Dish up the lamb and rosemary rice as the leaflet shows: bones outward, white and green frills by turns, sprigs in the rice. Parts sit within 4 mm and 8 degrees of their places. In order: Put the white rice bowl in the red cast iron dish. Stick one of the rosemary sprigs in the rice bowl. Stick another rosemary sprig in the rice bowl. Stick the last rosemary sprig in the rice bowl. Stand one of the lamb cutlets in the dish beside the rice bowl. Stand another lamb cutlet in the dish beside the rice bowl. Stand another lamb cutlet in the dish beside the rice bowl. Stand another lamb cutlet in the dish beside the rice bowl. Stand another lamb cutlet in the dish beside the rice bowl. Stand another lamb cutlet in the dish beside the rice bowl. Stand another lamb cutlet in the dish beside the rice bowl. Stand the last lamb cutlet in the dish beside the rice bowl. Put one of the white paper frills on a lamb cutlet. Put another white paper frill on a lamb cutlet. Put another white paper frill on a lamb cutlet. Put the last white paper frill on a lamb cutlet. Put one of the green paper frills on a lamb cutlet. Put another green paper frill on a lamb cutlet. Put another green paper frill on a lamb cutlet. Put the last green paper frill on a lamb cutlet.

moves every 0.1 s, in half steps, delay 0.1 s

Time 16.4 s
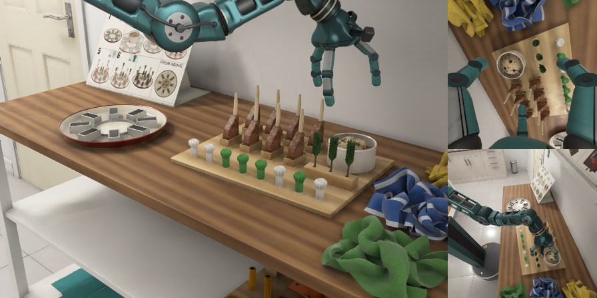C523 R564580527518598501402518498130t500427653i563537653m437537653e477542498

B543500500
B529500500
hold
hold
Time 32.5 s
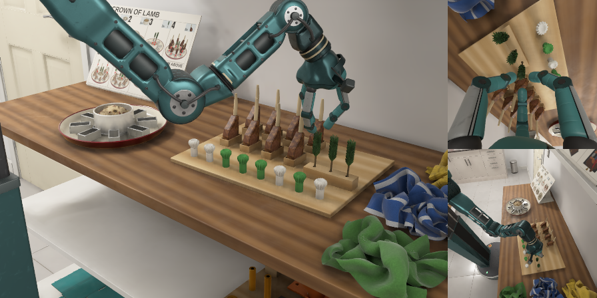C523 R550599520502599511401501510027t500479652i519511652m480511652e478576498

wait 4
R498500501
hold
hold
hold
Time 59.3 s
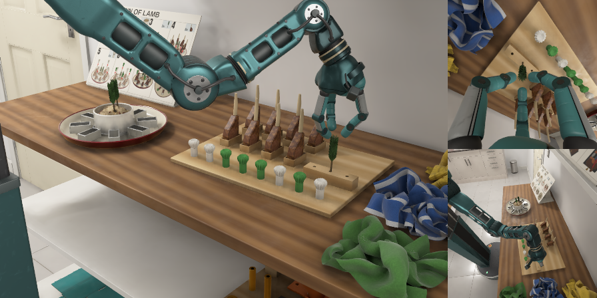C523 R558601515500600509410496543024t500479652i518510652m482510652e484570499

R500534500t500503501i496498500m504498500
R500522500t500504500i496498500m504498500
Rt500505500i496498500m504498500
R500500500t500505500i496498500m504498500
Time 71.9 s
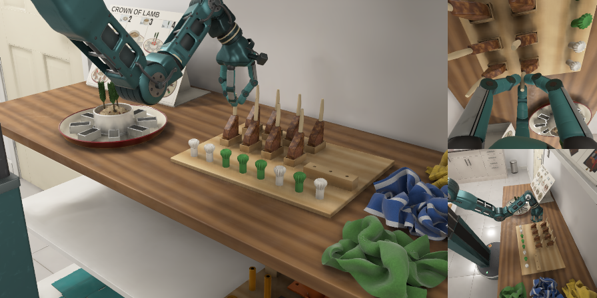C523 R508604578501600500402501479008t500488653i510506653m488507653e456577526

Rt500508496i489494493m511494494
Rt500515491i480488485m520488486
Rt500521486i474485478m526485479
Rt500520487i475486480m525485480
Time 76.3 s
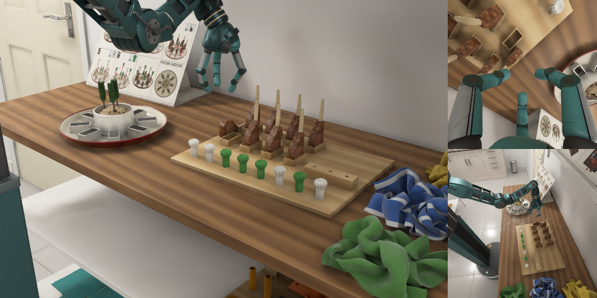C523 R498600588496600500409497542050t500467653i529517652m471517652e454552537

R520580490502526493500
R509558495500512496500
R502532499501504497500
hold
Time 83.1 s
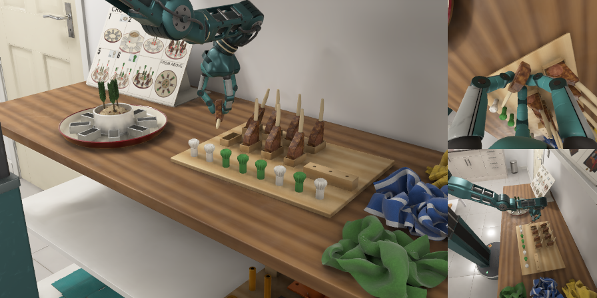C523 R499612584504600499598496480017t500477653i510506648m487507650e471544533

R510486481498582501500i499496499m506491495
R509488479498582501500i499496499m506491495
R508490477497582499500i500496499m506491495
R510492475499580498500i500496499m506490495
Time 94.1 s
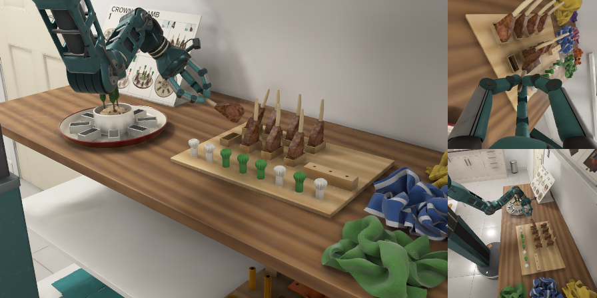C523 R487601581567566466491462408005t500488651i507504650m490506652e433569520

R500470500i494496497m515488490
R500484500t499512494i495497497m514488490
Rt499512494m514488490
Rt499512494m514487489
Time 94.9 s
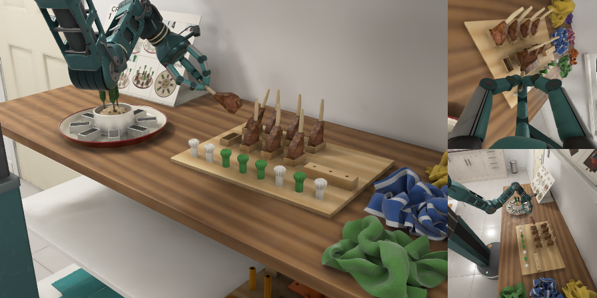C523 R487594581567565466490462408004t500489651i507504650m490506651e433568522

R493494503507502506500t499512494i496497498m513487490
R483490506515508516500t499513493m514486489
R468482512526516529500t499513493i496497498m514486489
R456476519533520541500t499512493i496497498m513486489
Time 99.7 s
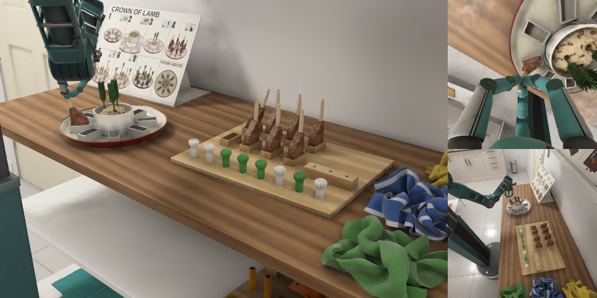C523 R395606600489599495578505437004t500489651i507504649m490506651e421565528

Rt499511494i493496496m513487491
Rt499512494m514487490
R501500502500500500500t499512494m514487490
Rt499511494i493496496m513487491
Rt499511494m513487491
Rt499512494m513487491
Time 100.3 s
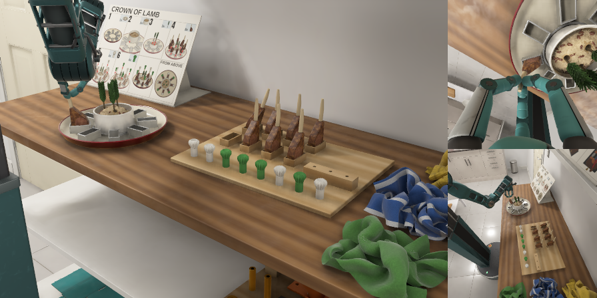C523 R395606601489599495578506437004t500489651i507504649m490506651e421565528

R500500500t499512494m513487491
Rt499512494m513486490
Rt499512494m513486490
Rt499511494m513486490
Rt499510494i494497496m513489491
Rt500505498i497498499m505494497
Rt500499500i501500500m499500500
hold
Rt500498500i502501500m499501500
Rt500498500i502501500m499501500
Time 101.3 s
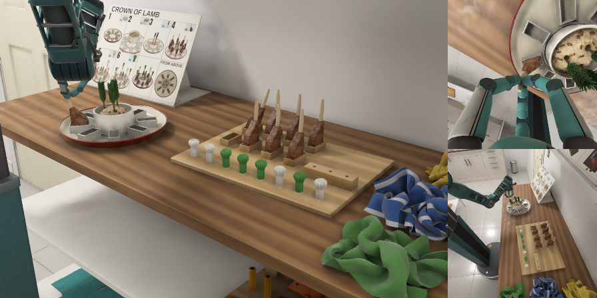C523 R395606601489599495578506437007t500487652i508504650m488507652e421565528

Rt500496500i504502500m497502500
Rt500491500i509505502m492505500
Ri509505502
Ri508505502
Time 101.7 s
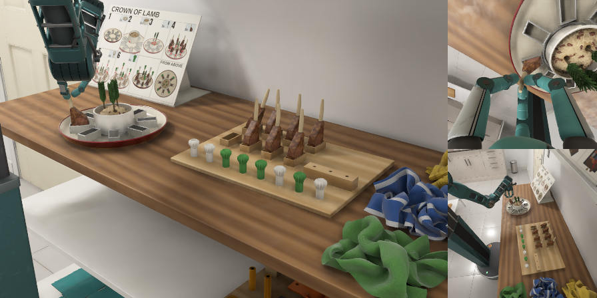C523 R395606601489599495578505437015t500483652i512507650m485509652e421565528

hold
Rt500499501
hold
hold
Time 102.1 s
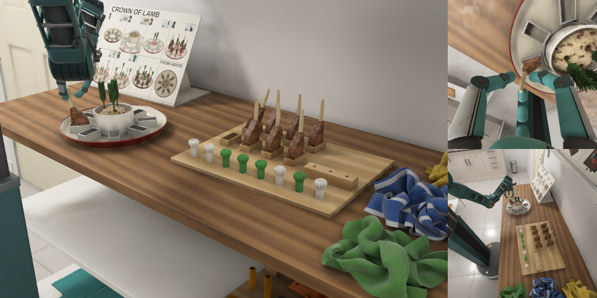C523 R395606601489599495578505437030t500477653i520512653m480512652e421565528

Ri501500501
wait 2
R500486500t500499500i501500500
R501470497
R504454499502498499500
R511446500505492496500
R527444503514482492500
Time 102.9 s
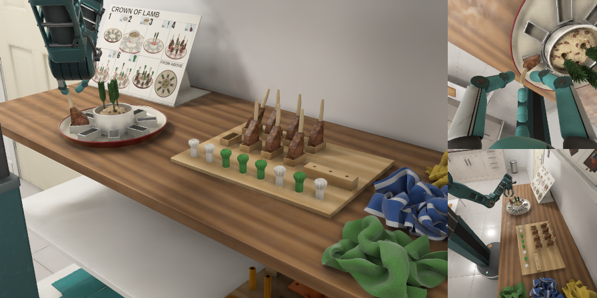C523 R396601600489599495578506438031t500476653i521512653m480512652e421564529

R543450505523470487500
R562460506533458479500
R574470508538450470500
R582480507541446467500
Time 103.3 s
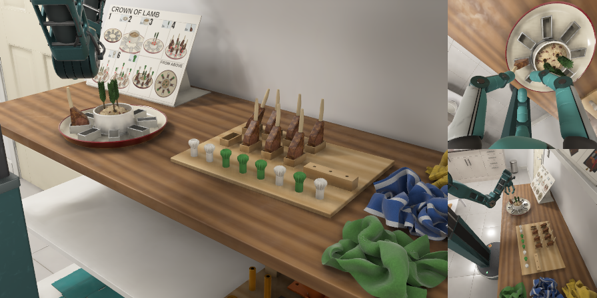C523 R404590602498600510589506455031t500476653i521512653m480512652e423564529

R585484508542444464500
R586490507539444461500
R589492508537446458500
R591496508534446455500
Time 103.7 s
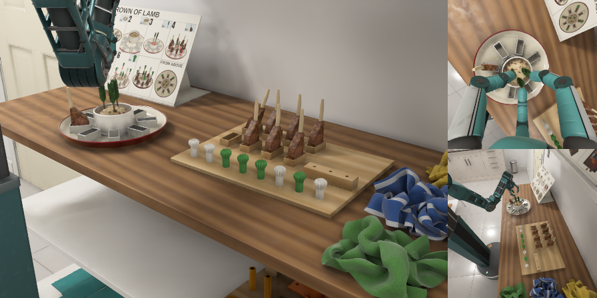C523 R422586604512591540599491492031t500476653i521512653m480512652e428568524

R590498506533446453500
R592498505530446450500
R591498503525448449500
R593496503522448446500
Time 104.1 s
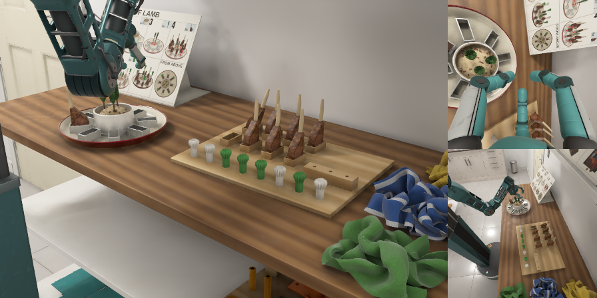C523 R441585606518573566588458523031t500476653i521512653m480512652e433571517

R592498499517448444500
R591498497513446444500
R591496497508446443500
R590496495504444445500
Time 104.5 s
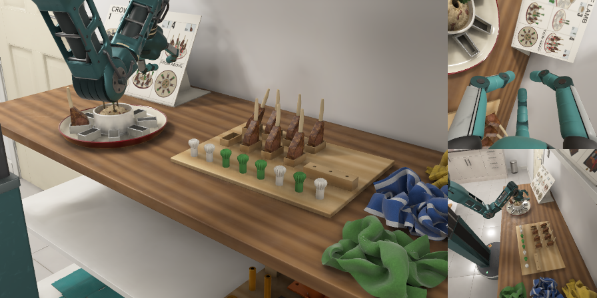C523 R460585606515557581553426542031t500476653i521512653m480512652e438571514

R589496491498444445500
R588496490494444446500
R587494488490442446500
R585494487488442447500
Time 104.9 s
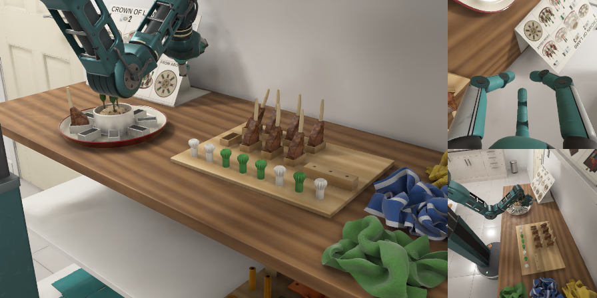C523 R478584605503554584502416554031t500476653i521512653m480512652e446569516

R582496485485440450500
R582496483481440451500
R581496482479438452500
R578498480476438456500
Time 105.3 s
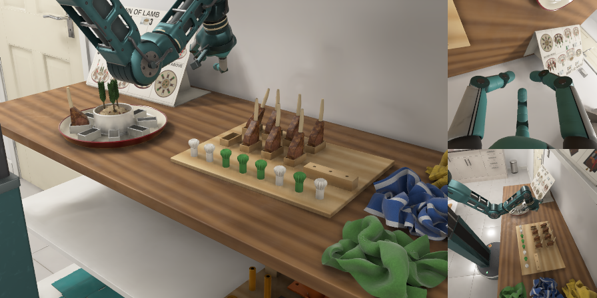C523 R495583602489563576451429551031t500476653i521512653m480512652e456563520

R576500481475438456500
R574502480473438459500
R574506480473436459500
R571514479472438461500
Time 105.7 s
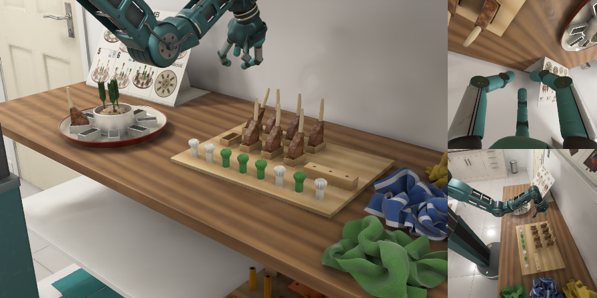C523 R511583597480580557415457530031t500476653i521512653m480512652e465555525

R566522481472440466500
R554532484474450471500
R542540488479462478500
R525544492489476487500
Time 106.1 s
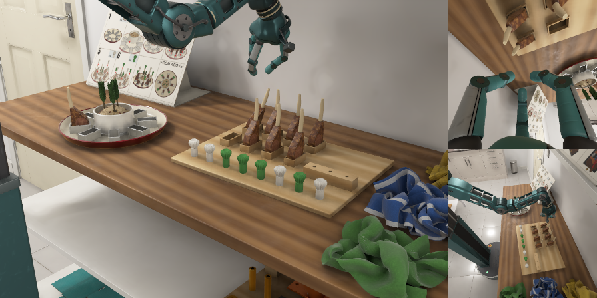C523 R524588593482593531402482497031t500476653i521512653m480512652e472547528

R511540496495488493500
R504526499
R500510500
hold
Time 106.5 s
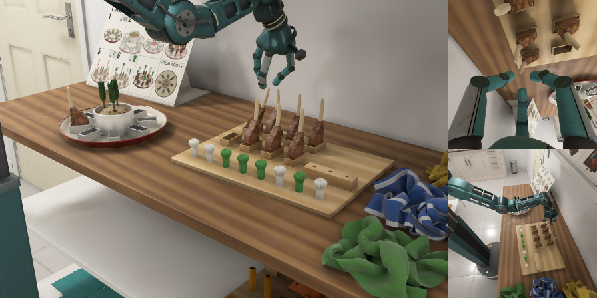C523 R528596591484596523402487486031t500476653i521512653m480512652e473546529

hold
R498522501499498503500t500504500i497498500m502499501
R499542503t500506500i495497500m504498501
R501550502t500506500m504498500
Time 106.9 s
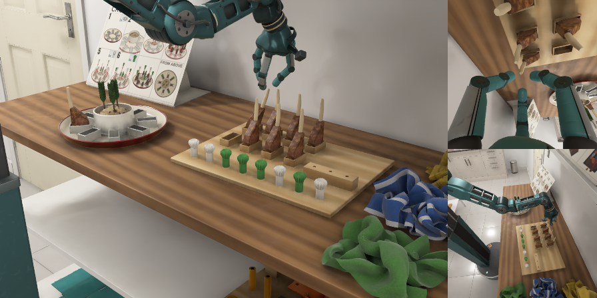C523 R528597591484596523402487486031t500476653i521512653m480512652e473545529

R501542502t500506500i495497500m505497500
R500526500t500506500i495497500m505497500
Rt500506500i495497500m505497500
Rt500506500i495497500m505497500
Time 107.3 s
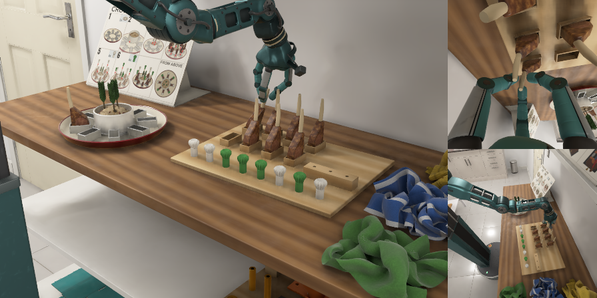C523 R528606592483596523402486485017t500484653i515509653m485509653e473545529

Rt500506499i495497499m506497499
Rt500506499i495497499m505497499
Rt500501499i497498499m501499499
Rt500509495i490494494m511494493
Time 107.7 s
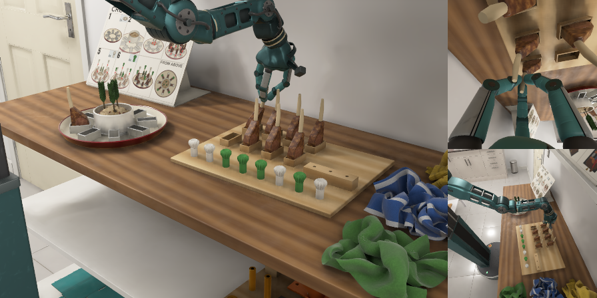C523 R528606591483596523402486485007t500490653i510506653m489507654e473545529

Rt500516491i481489487m521488486
Rt500519489i478487484m524486483
Rt500515492i482490488m520489488
R500496500
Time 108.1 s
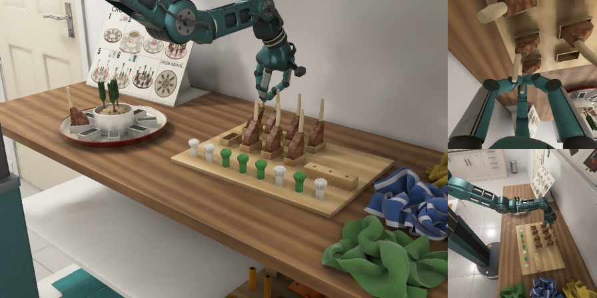C523 R528606591483596523402486486003t500491652i509505652m490506652e473545529

R500482500
R498466501500498500500m519489487
R491448505496492495500
R478438511492486490500
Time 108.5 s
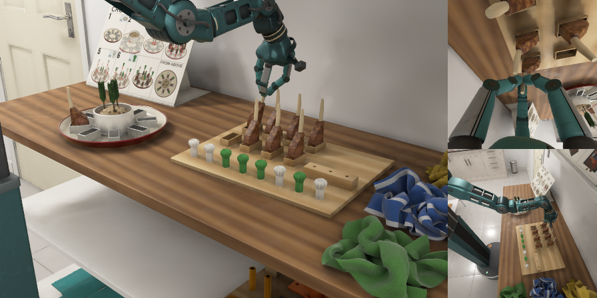C523 R528601592483596523402487485004t500491652i509505652m490506652e473545529

R452434525486478482500
R425438538481470477500t500516491i480489486m522487485
R397450550481466477500t500518489i477487484m524486483
R382462556485466482500t500520487i475486481m526485480
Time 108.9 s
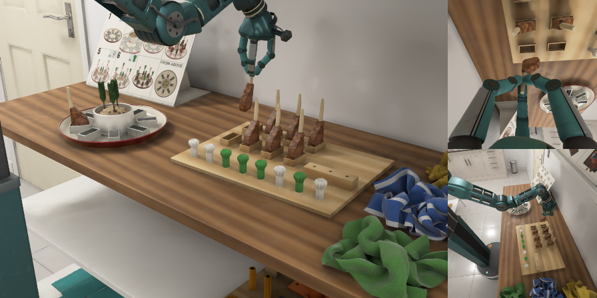C523 R517588597494599511405497469003t500491652i509505652m490506652e467547533

R372474558491468487500
R373480555495472491500t500520488
R371484554499472496500
R370488552499474498500t500514492i482490487m520488486
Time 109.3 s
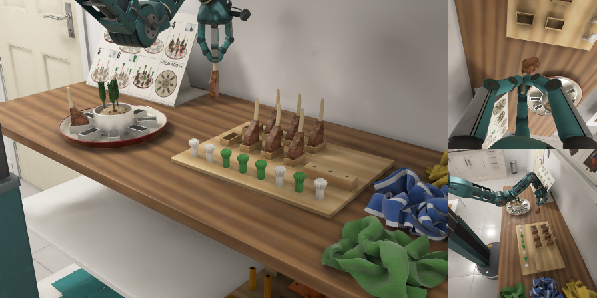C523 R491583608502600504414503449003t500492652i508505652m490506652e452550540

R369492550500474500500i482490488m519489487
R369494549501474502500i482490488
R367496549501472502500i482490488
R368500547503472501500
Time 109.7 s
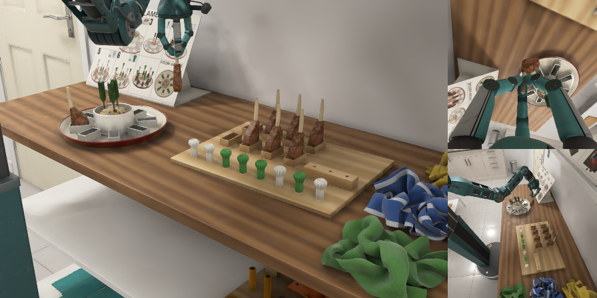C523 R464581619501600505425504434003t500492652i509505652m490506652e440550544

R369504544504472500500
R368508540504472500500i482490488
R371518537503474501500i482490488
R378532534503476503500t500514493i482490488
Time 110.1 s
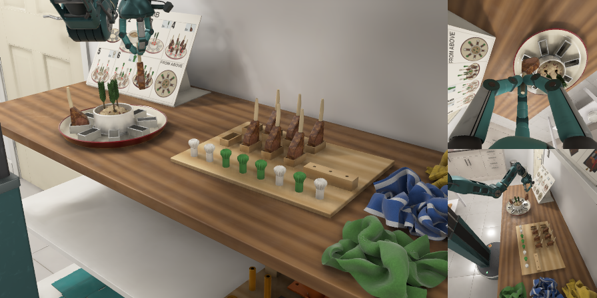C523 R437583628501600507440506421003t500492652i509505652m490506652e427548547

R403548527503482501500t500515492i481490487m521488486
R430556518503486501500t500517490i478488484m523487483
R462556508500492500500t500519488i476487482m525485481
R484548502t500520488i475486481m526485480
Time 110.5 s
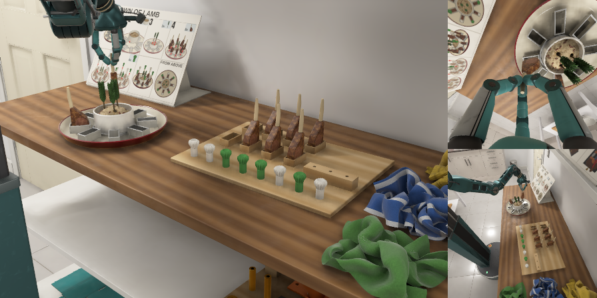C523 R419593633499600507450506414003t500492652i509505652m490506652e418546548

R497528499i475486481
Rt500517490i478488484m524486483
Rt500513492i482490488m519489487
Ri482490488
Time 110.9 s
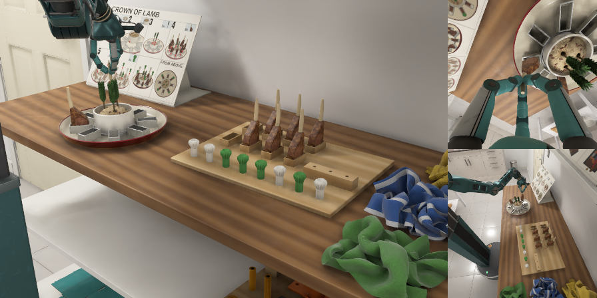C523 R418598633499600507450506413003t500492652i509505652m490506652e417547548

Ri482490488
Ri482491488
R503500501498502501500
R504504500493508505500
R505506502491510505500
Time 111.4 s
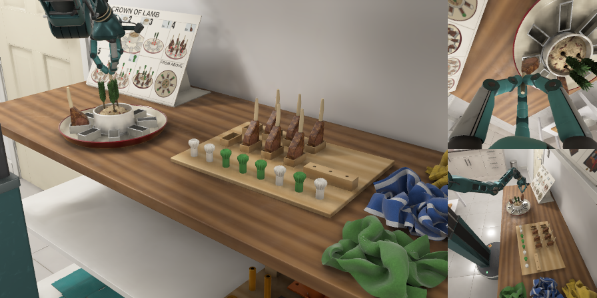C523 R418598633499600506449505414003t500491652i509505652m490506652e417546548

R503510501
R500510500
R499512498
R499512498
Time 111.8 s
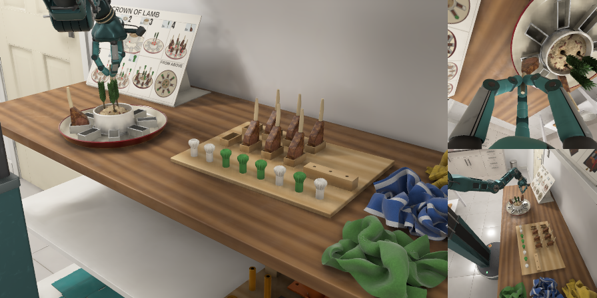C523 R418600633497600503446501416003t500491652i509505652m490506652e418543550

R500512500
R500512500t500514493i481491488
R500510500
R502512499
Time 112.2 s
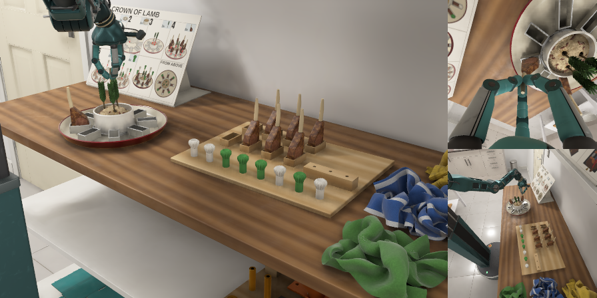C523 R418602633497600503446501416003t500491652i509505652m490506652e418543550

R500512500
R500510500
R500510500
R500512500i481491488
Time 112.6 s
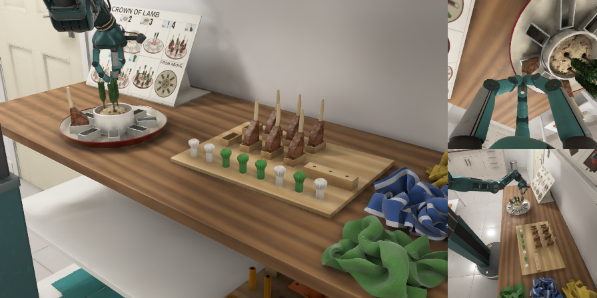C523 R418605633497600503446501416003t500491652i509505652m490506652e418543550

R500510500i481491488
Ri481491487
R500500500i481491487
Ri481491488
Ri481491488
R502500499498500501500t500508496i488494493m512493493
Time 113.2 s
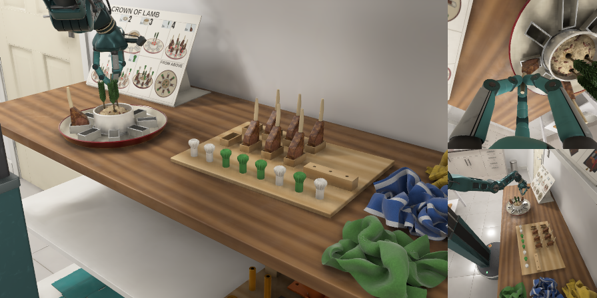C523 R418607633497600503446501416003t500491652i509505652m490506652e417543551

Rt500501499i498499499m502499499
R500500500t500499500i501500500m499500500
Rt500499500i501501500m499501500
Rt500498500i501501500m499501500
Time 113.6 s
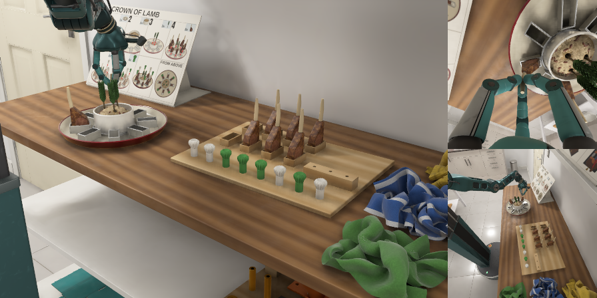C523 R418607633496600502446500416007t500490653i510506653m488507653e418542551

Rt500498499i502501499m498501499
Rt500493499i505503499m496502499
Rt500494500i505503500
Ri503502501m498501501
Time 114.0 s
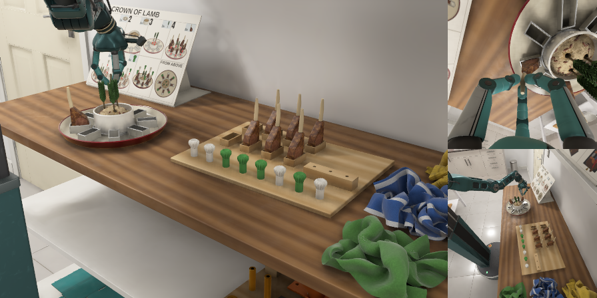C523 R418607633497600502446500416014t500485652i513507651m486508652e418542551

Rm500500501
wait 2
R500482500t500498500i501501500m499501500
R502464499t500493500i506503500m494503500
R504446499
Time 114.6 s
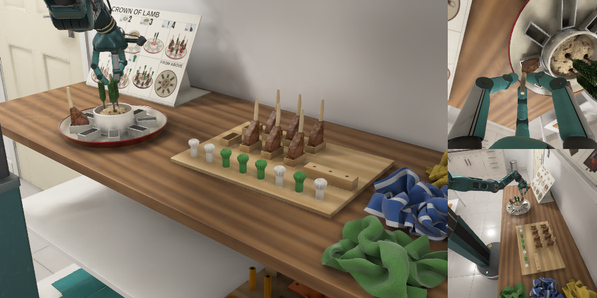C523 R418606633497600502446500416019t500482652i515509653m485509653e418543551

R511438496500502500500
R532434488497508499500
R558436478494516500500
R588442468489526500500
